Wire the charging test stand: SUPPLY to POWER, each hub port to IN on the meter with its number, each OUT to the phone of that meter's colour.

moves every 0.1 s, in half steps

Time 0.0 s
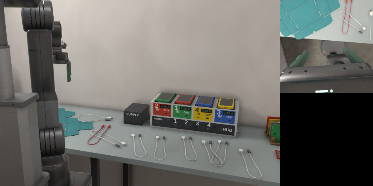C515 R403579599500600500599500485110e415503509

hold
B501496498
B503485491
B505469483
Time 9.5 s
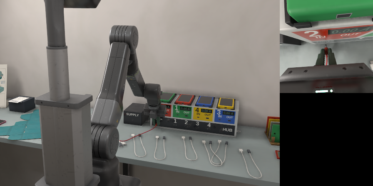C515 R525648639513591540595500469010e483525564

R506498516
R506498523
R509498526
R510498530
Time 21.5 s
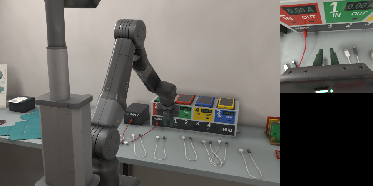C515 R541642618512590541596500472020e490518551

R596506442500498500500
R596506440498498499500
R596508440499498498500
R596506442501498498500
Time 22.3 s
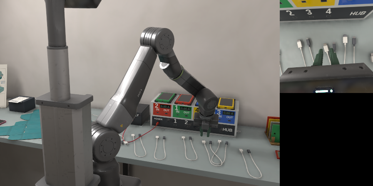C515 R580645595510590542597501475020e515525543

R546502470
R524498482
R509498492
hold
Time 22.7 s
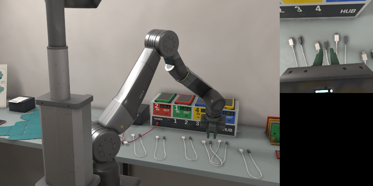C515 R587646591510590541597500476020e519527541

hold
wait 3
R496498501
R494498500
hold
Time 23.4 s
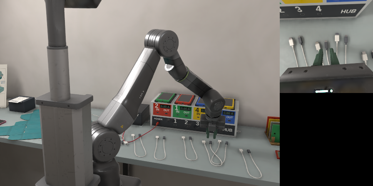C515 R587646591511590541597500476020e519527541

hold
hold
R501508504
R501520511
R502530515
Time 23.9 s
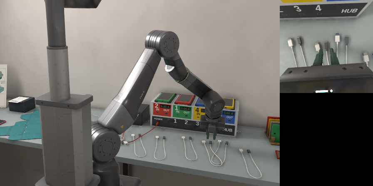C515 R587648592511590541597500476020e520529543

R503534518
R503532518
R502522513
hold
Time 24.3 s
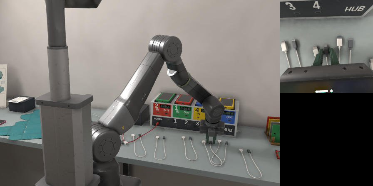C515 R588655596510591541597500476020e523533547

R498500499
hold
hold
R498498499499500502480
hold
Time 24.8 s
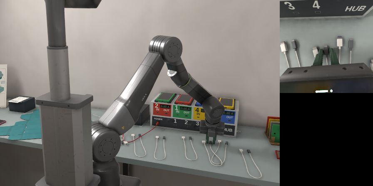C515 R588655596510591541597500476020e524534547

hold
hold
hold
hold
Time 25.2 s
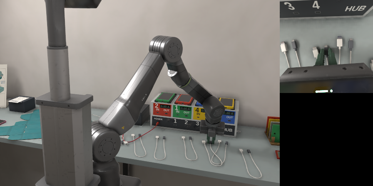C515 R588655596510591541597501476011e524534547

R497492497
R497480497
R502466501
R508454509
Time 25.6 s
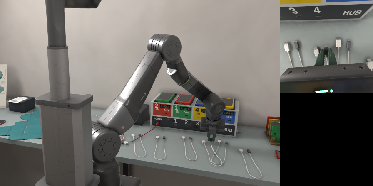C515 R589650597510591541597500476011e522532546

R517446521500504500500
R529442535501506498500
R535442543502506499500
R535444545502506501500
